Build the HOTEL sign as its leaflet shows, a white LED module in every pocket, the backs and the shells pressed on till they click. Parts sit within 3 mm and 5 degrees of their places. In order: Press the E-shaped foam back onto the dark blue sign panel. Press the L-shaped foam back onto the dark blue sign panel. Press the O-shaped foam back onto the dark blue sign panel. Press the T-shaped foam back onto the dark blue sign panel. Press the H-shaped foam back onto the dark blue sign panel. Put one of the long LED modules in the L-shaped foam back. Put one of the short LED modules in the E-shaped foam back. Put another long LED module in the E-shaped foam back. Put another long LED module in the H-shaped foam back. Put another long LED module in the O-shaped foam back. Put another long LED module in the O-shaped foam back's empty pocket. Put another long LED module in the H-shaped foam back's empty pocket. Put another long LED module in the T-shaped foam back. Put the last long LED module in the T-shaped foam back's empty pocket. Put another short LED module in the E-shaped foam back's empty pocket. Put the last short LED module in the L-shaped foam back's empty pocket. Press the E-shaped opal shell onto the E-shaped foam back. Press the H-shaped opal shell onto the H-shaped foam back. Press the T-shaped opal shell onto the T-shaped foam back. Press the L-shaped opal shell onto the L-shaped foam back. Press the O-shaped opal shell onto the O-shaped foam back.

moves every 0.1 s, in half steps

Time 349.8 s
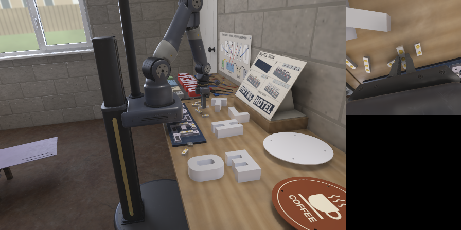C522 R530621573500600500512500401015e516481564

R499500498 B485500500
B470501500
B457501501
B448501501
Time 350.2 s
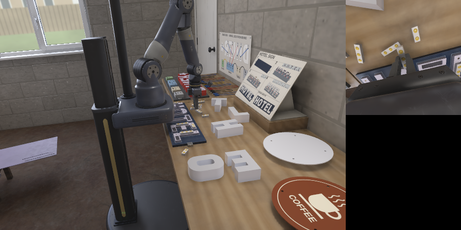C522 R516622572500600500512500401015e505481563

B444501501
B447502500
B454501500
B466501500
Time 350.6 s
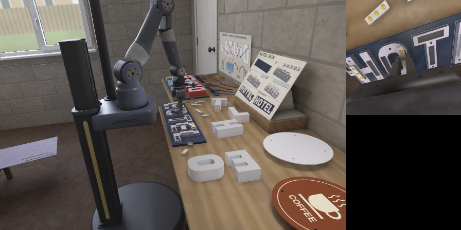C522 R494621570500600500512500401015e483481561

B481500501
hold
hold
hold
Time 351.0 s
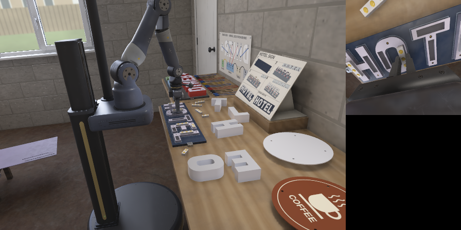C522 R492622569500600500512500401015e478481560

hold
hold
hold
R496506497
R493512495
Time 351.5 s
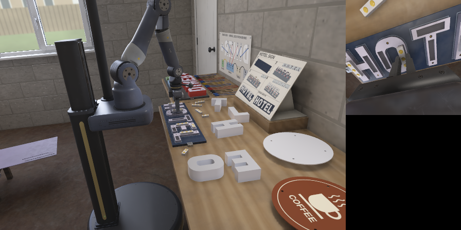C522 R492622569500600500512500401015e478482561

R495512496
R498508496
R499504498
hold
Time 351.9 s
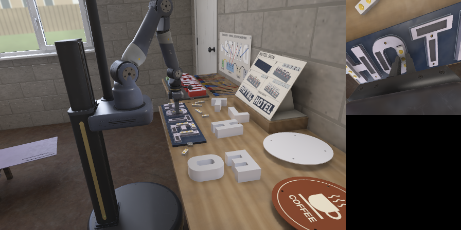C522 R491624569500600500512500401015e480483562

hold
R499502498
R500506500
R500508500
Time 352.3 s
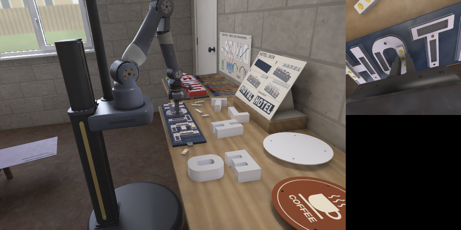C522 R491625569500600500512500401015e481484562

R499508498
R499508498
R499506498
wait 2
R499500498
hold
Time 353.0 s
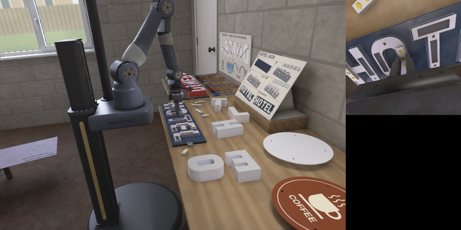C522 R491626569500600500512500401015e481485563

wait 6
R499500498500500500510
R499500498500500500509
hold
hold
